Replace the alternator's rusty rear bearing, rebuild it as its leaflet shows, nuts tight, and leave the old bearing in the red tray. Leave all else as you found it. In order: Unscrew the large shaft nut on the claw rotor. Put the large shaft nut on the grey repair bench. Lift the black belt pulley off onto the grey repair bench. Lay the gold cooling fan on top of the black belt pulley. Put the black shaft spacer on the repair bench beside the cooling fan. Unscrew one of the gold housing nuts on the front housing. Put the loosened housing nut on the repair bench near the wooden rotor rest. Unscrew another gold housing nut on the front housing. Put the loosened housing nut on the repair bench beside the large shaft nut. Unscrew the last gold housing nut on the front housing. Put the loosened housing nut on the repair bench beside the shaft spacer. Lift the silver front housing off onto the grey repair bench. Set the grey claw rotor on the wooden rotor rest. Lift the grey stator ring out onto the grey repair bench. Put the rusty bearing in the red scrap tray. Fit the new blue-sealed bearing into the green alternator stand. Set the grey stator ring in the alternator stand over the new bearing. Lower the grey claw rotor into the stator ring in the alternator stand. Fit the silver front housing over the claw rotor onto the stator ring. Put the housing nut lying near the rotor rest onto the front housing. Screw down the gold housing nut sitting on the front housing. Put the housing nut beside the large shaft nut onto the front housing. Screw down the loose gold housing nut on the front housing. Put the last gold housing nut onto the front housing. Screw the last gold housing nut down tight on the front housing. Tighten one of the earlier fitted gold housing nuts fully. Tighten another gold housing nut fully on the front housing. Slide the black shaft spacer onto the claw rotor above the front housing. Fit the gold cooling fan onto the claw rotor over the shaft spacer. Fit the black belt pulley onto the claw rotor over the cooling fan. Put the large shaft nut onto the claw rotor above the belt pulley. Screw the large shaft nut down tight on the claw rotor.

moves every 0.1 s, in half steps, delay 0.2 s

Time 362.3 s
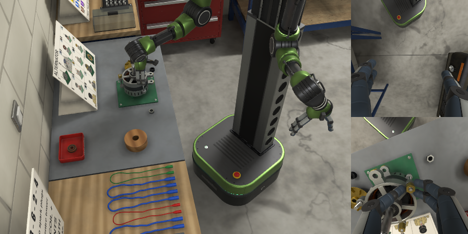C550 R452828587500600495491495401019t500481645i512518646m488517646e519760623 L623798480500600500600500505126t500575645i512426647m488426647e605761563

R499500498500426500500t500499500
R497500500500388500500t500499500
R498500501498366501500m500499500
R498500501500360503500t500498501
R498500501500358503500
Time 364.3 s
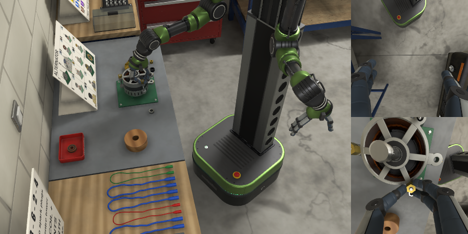C550 R452828585505600501597495525009t500486646i512515646m488510647e537762636 L623798480500600500600500505126t500575645i512426647m488426647e605761563

R500500510500640500500t500514494i500489496m500495496
R503500510501642502500t500516493i500488496m500492496
R507500510503644500500
R509498509502644499500t500514494i500488495m500495498
R511498505502644499500i500486495m500499500
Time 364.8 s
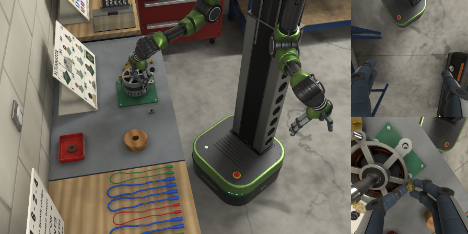C550 R451828586503600495575495434004t500489645i512515647m488505645e529762630 L623798480500600500600500505126t500575645i512426647m488426647e605761563

R512498504502634496500t500510496i500489496
R511498502502594496500t500503499i500496499
R508498501502544496500t500499500i500501500m500501500
R506498498500480497500t500498500i500502500m500503500
R505498497500438497500t500500501i500499500m500501502
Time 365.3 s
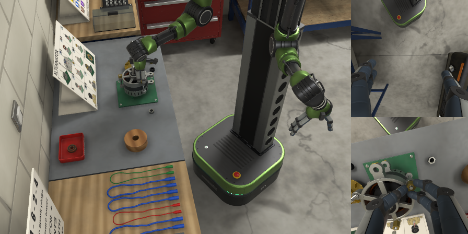C550 R451828587499600495495495400004t500489645i512516647m488503644e520760623 L623798480500600500600500505126t500575645i512426647m488426647e605761564

R506498498499438498500t500506498i500494498m500502501
Rt500511496i500490497m500497500
Rt500515493i500488496m500494497
R507500500499500498500
R507500500499534498500i500488496
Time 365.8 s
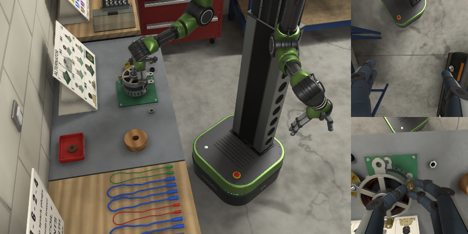C550 R451828587500600495522495402003t500489645i512516647m488502645e523761625 L623798480500600500600500505126t500575645i512426647m488426647e605761564

R509500499500566500500t500510496i500490497m500498500
R509498499500560500500t500503499i500497499m500499500
R508498497499530498500t500499500i500501500m500501500
R505500497499476498500t500498500i500502500m500503500
R505500497499432498500t500497500i500503500m500505500
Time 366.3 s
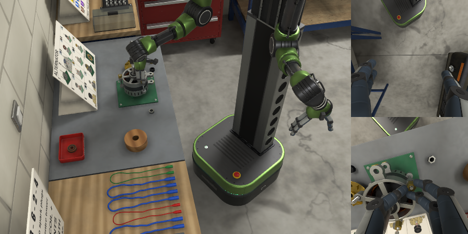C550 R451828587498600496493495400002t500488645i512516647m488499644e520760623 L623798480500600500600500505126t500575645i512426647m488426647e605761563

R505500497499400498500t500496500i500505500m500506501
R503500498500388497500t500492500i500506500m500520504
R504500499502384499500t500494500i500502500m500526505
R504500499502390499500t500505500i500494500m500510506
R503500500501422502500t500505500i500494500m500503503
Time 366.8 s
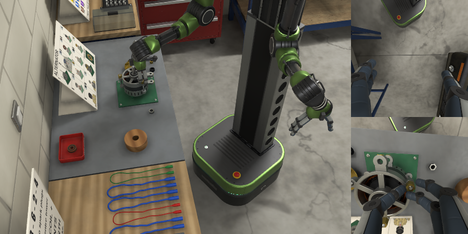C550 R451828586502600495545495411014t500481645i512522647m488504642e526762627 L623798480500600500600500505126t500575645i512426647m488426647e605761563

R498500501500458500500t500505500i500494500m500497501
R500500503498484501500t500499500i500494500m500494500
R500500500498498501500i500494500m500494500
R501500502498524501500t500501500i500499500m500498500
R502500503500546500500t500504499i500498498m500498498
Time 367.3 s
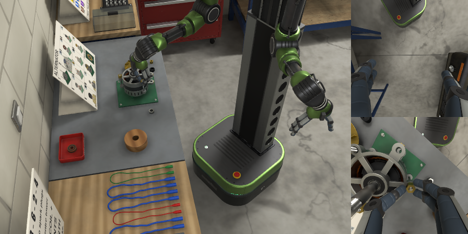C550 R451828586504600497578495437012t500485646i512515647m488513647e530762631 L623798480500600500600500505126t500575645i512426647m488426647e605761563

R502500503500542500500t500502499i500500498m500501498
Rt500498500i500503500m500504499
Rt500495500i500505500m500507500
Rt500494500i500505500
Rt500494500i500503500m500504500
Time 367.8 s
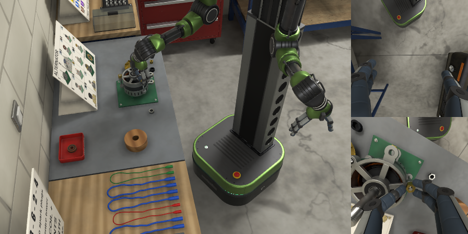C550 R451828586503600496563495422013t500484645i512516646m488514646e528762629 L623798480500600500600500505126t500575645i512426647m488426647e605761563

hold
Rt500496501
hold
R500492503t500497501i500501500m500501500
R500480503
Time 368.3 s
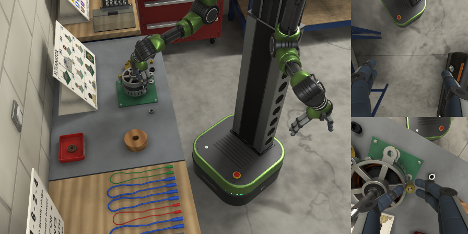C550 R452828586503600496563496422023t500479645i512519646m488519647e528762629 L623798480500600500600500505126t500575645i512426647m488426647e605761563

R500462507t500498500
R502446516500502500500
R505446541
R508460573499504498500t500499500
R511482602499506498500t500502500
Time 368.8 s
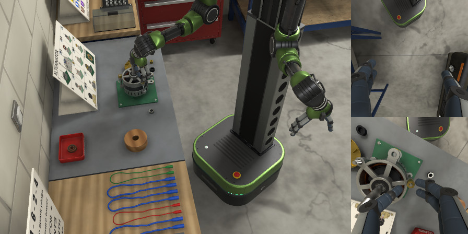C550 R452820589502600497562496422026t500477646i512520646m488520647e529762630 L623798480500600500600500505126t500575645i512426647m488426647e605761563

R512504621500508500500
R514522630500508500500
R515534632500508500500
R515544629501508502500
R514550627501508502500
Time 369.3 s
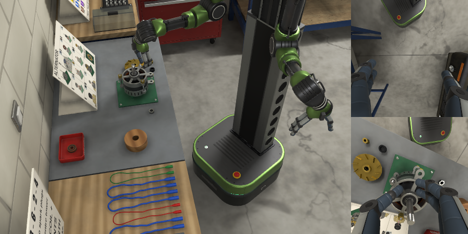C550 R454821613503600495558494419024t500479646i512520646m488520647e541762638 L623798480500600500600500505126t500575645i512426647m488426647e605761563

R516558626503508500500
R515564624503508500500
R513572618501508502500
R514580613501508502500
R511582598
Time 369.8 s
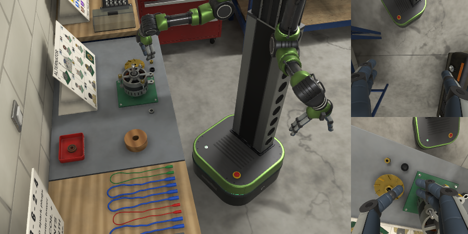C550 R456833639503600495553495415024t500479646i512520646m488520647e549762637 L623798480500600500600500505126t500575645i512426647m488426647e605761563

R510582579503504500500
R505574555501504502500
R503562532
R503542515
hold
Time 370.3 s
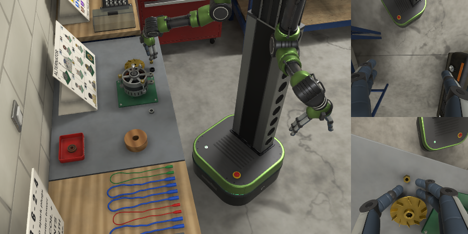C550 R458850655502600495550495414024t500479646i512520646m488520647e546762634 L623798480500600500600500505126t500575645i512426647m488426647e605761563

hold
hold
hold
R500504503500498500500
R500508503
R500514503
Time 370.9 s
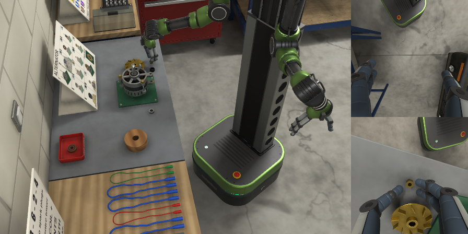C550 R458853656502600496550495414024t500479646i512520646m488520647e545762635 L623798480500600500600500505126t500575645i512426647m488426647e605761563

R501520502
R501520502
R501518502t500505500i500496500m500496500
Rt500506500i500495500m500495500
R500506500t500506500m500495500
